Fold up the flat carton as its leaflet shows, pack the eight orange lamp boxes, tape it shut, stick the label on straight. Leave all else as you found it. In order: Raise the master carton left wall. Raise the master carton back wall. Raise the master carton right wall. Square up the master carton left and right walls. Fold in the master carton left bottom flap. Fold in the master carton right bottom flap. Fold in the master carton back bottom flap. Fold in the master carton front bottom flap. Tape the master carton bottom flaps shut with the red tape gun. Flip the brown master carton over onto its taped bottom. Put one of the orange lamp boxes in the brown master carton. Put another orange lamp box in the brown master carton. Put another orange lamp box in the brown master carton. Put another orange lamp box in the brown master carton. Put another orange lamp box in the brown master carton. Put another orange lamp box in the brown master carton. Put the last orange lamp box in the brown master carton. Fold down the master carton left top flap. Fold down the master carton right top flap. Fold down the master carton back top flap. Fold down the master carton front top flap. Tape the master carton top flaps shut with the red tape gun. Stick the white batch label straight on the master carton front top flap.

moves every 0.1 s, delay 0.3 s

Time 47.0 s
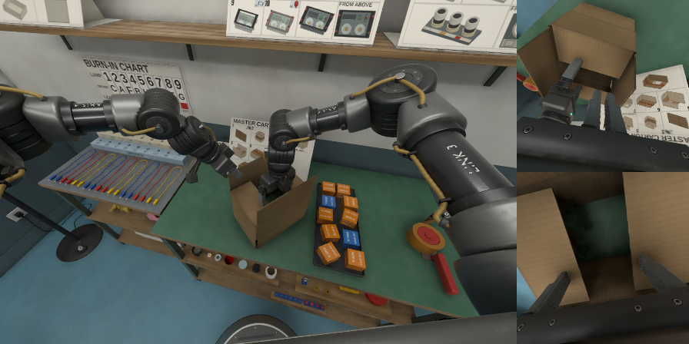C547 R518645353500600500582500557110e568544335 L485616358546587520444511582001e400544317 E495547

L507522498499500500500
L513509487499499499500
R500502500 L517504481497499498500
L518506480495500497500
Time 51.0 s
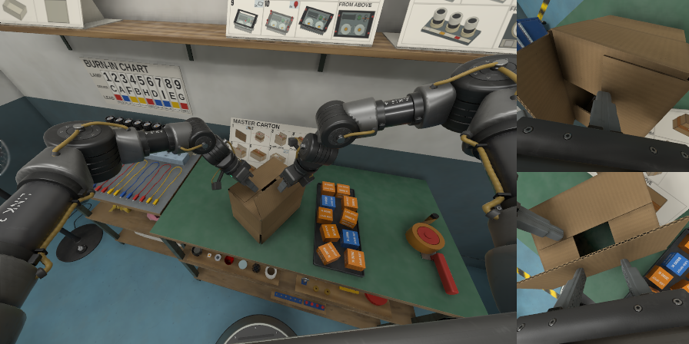C547 R526631355477594525581504558057e597539329 L500642359557582493449542575000e417564323 E495547

R507516507504501499500
R507513505 L499503500501500501519
L502501497507499505500
R506509503501501497500 L504500494513499510539
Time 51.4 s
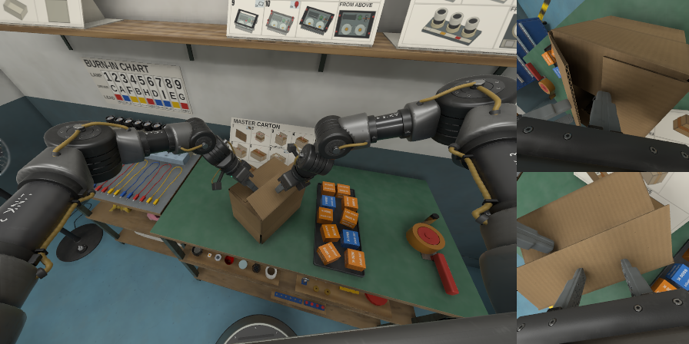C547 R526639360474591532582503558057e598547329 L500642358557582492449543575000e417564323 E495547

L505502493516499513500
R504508505501501498500 L508505487515501512528
L510506484513502510500
L511508484510504508500
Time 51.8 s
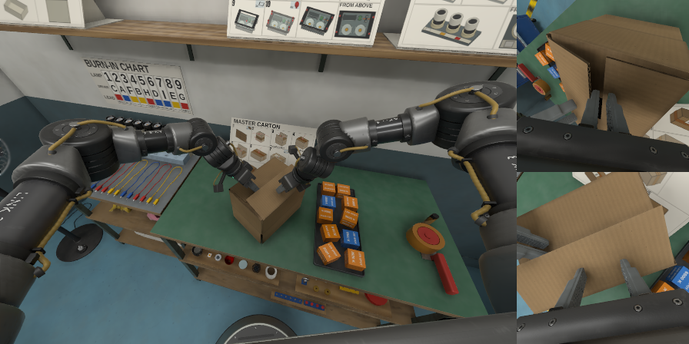C547 R527640361474591534582502558055e600549330 L501641358552585502445532577020e417562323 E495547

R497507513 L511510486506504506500e516496503
L510510488504504505500
hold
hold
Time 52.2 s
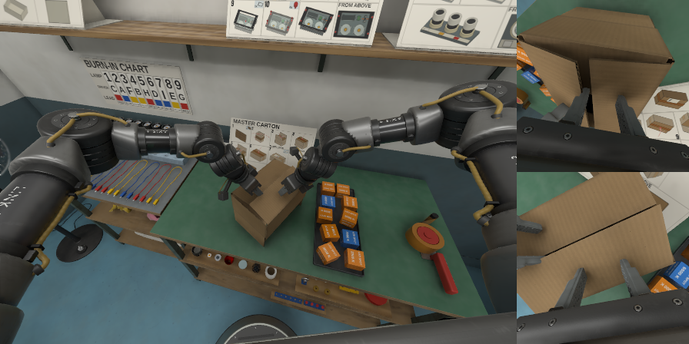C547 R528641359475592530580502560054e600548329 L501641357538590522440506580043e419558324 E495547

hold
R498506506 L504506494495504498500
R500506503 L501504498492502496493
R500506502 L499503499489502494500
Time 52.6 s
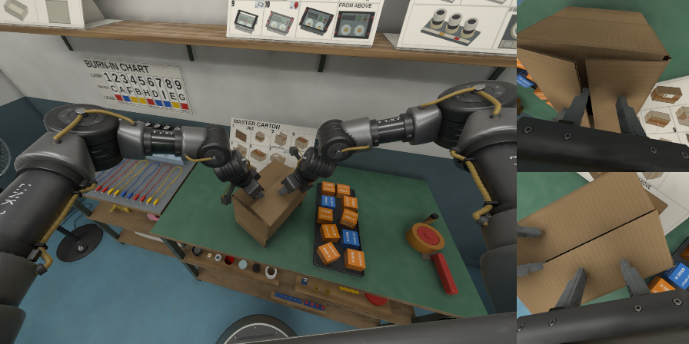C547 R528641359475592531580502559054e600548329 L502641356534590527439499579044e422556324 E495547

R501507501 L498502501487502492485
L497504503487502491500
R501507501 L497502505488501491500
R502507500 L498501504492500495500
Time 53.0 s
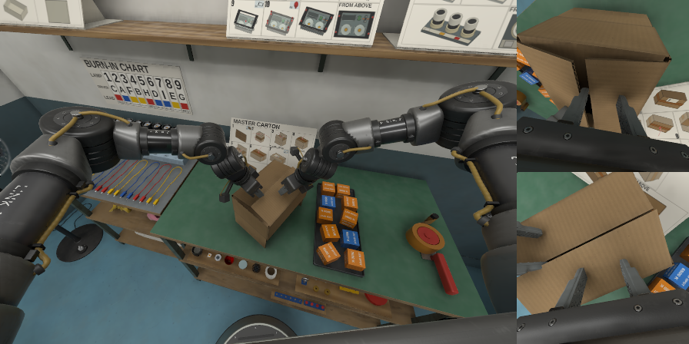C547 R528640359474591533581502558054e600548329 L501641356539590520440509579041e419557324 E495547

hold
hold
hold
hold
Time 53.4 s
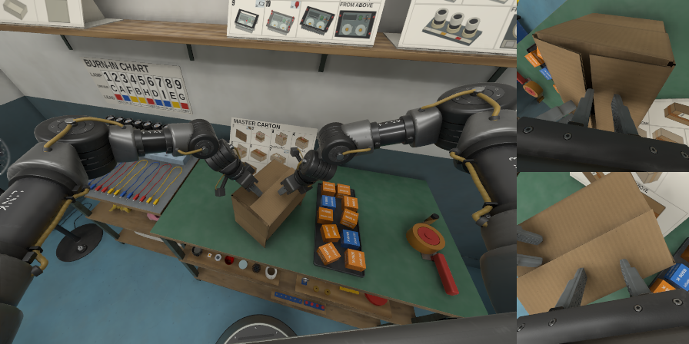C547 R528641359475590535582501557054e601549329 L501641356549587505443528577029e416561322 E495547

hold
L501501500496500496516
L503498497491500493535
L504497495491500494500
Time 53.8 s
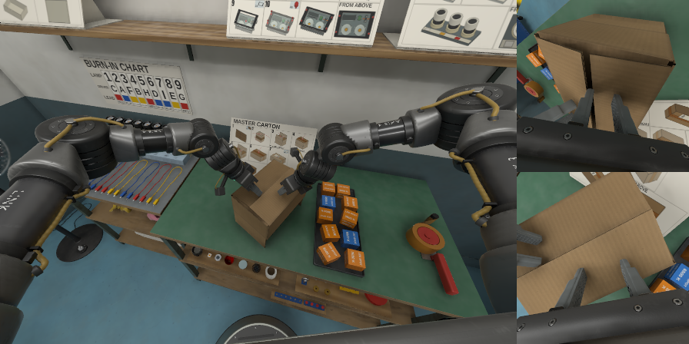C547 R528641360475590535582501557054e600549329 L501641356549587505443528577029e416561323 E495547

L504498496495500497500
R503506499 L503503498503500502500
L503506498509500507500
L502507499513500510500
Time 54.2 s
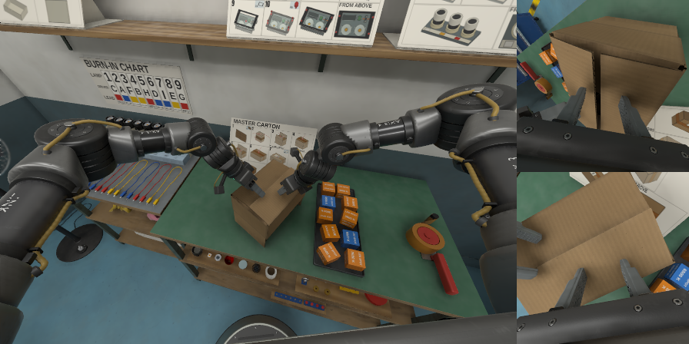C547 R528641360475590535582501557054e600549329 L502639354555584497445539574060e415562322 E495547

L502508499514500510500e511490503
L501509500513500510500
L500509501512500509500
L500509501510500508500
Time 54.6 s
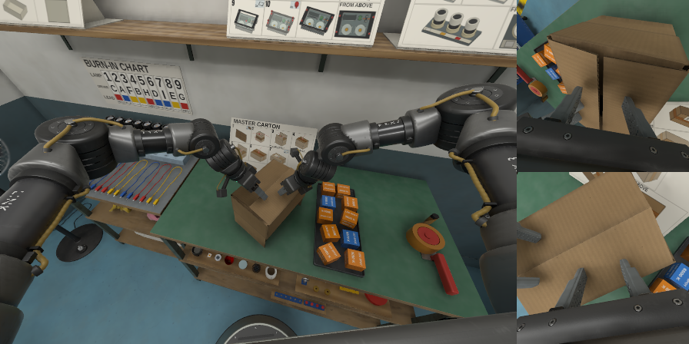C547 R528642359475590535582501557054e600549329 L503640353549587506443527577064e416561323 E495547

L500509501508500506500
L500507500504500504500
hold
L500505500
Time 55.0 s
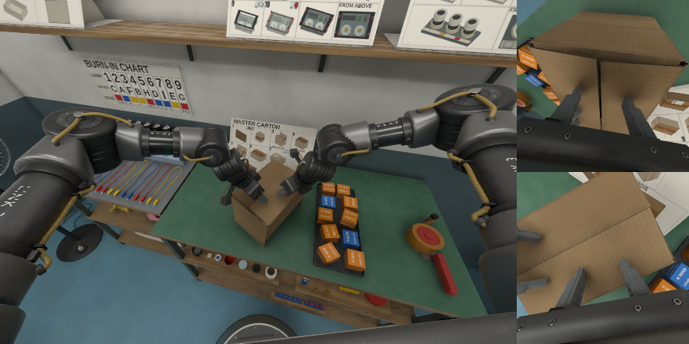C547 R528642359475590535582501557054e600550329 L503642353539590520441508580064e421558324 E495547

hold
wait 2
L500506500
L500506501500497500500
L500506501500493500500
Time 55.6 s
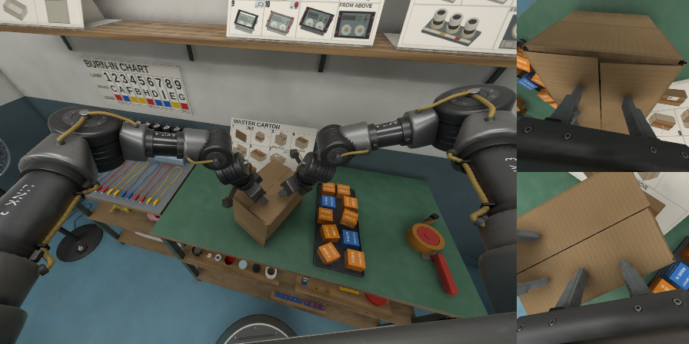C547 R528643359476591535582500557054e600550329 L503642353534590525440501580064e423557324 E495547

L500505501500490500500
L499505500499490501500
L499504500499491501500
L499504500499493500500
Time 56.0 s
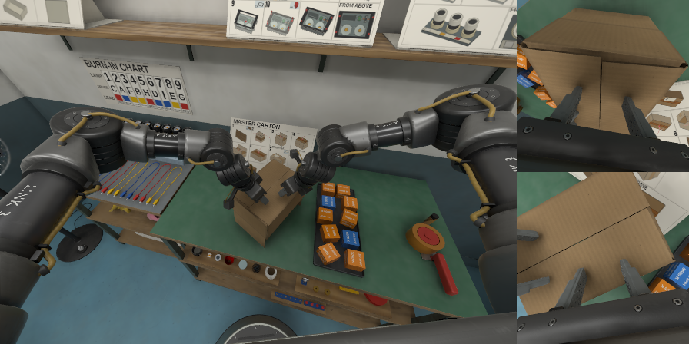C547 R528643359476591535582500557054e600550329 L503643353533590528436500577064e423558324 E495547

hold
hold
hold
R502490507
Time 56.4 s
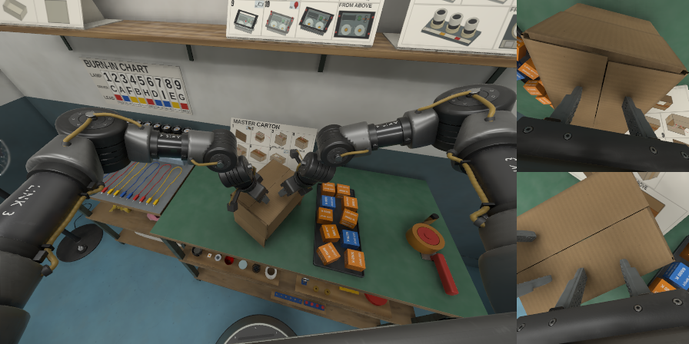C548 R528643359476591535582500557054e599550329 L503643353530590531428500569064e425558324 E495547

R502481515500499499487e499484499
R494484528500497496500e484483504
R484494538500496493475e466490510
R479499545500495492500e456494512
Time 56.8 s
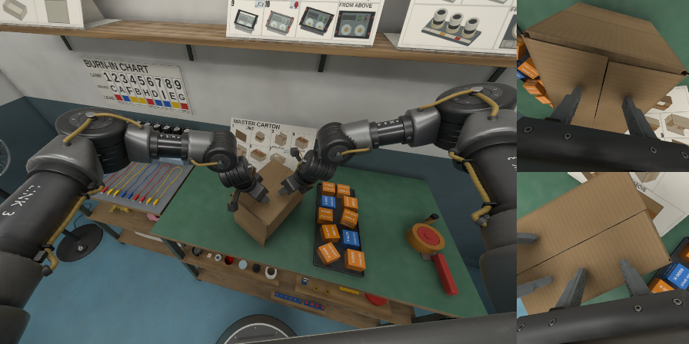C548 R529640361476591535582500557054e600549329 L503643353530590531428501569064e425558324 E495547

R478500545500495492489 L498505500
R478500545501495492500
R479501545501494492490
R479501546501494491500
